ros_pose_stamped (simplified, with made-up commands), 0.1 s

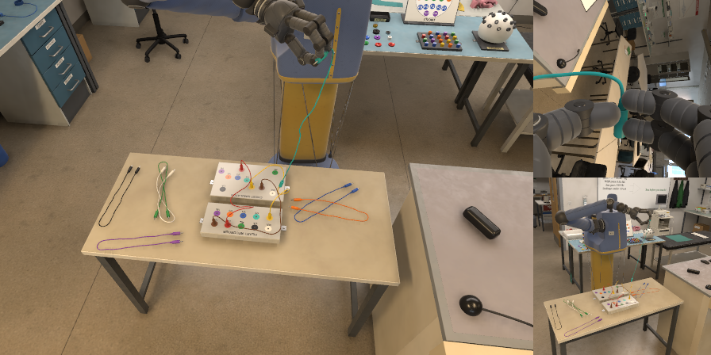R 820 -99 794, 59 74 -31, 38 8 92, 1, tips 0 -13 160, 15 9 161, -15 12 161. Base. Camera 1591 -227 1249, -64 -1 -77, -1 100 0
pose: {position: {x: 0.8201, y: -0.0992, z: 0.7940}, orientation: {x: 0.359, y: 0.725, z: 0.575, w: 0.124}}
gripper: {position: 0.0011}
thumb: {thumb_x: 0.0000, thumb_y: -0.0133, thumb_z: 0.1600}
index: {index_x: 0.0152, index_y: 0.0089, index_z: 0.1613}
middle: {middle_x: -0.0152, middle_y: 0.0117, middle_z: 0.1614}
base: {forward: 0.0000, left: 0.0000, turn_left: 0.000}

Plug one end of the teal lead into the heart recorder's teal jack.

pose: {position: {x: 0.8426, y: -0.0377, z: 0.7934}, orientation: {x: 0.355, y: 0.724, z: 0.586, w: 0.085}}
gripper: {position: 0.0004}
thumb: {thumb_x: 0.0000, thumb_y: 0.0117, thumb_z: 0.1401}
index: {index_x: 0.0152, index_y: -0.0121, index_z: 0.1463}
middle: {middle_x: -0.0152, middle_y: -0.0114, middle_z: 0.1465}
